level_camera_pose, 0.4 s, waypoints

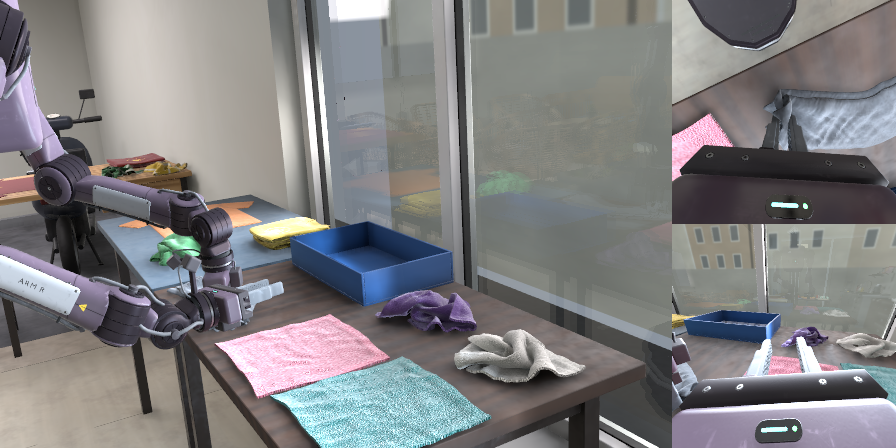R -154 403 1154, 78 -1 63, 63 -11 -77, 36. L -276 528 1328, 1 100 8, 2 -8 100, 10. Base. Camera 544, -2 25 97, 100 8 0
R461601538578499563563489423036 L431632582501600508502492600010 B500500500

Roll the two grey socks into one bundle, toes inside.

L431632582501600508502492600005
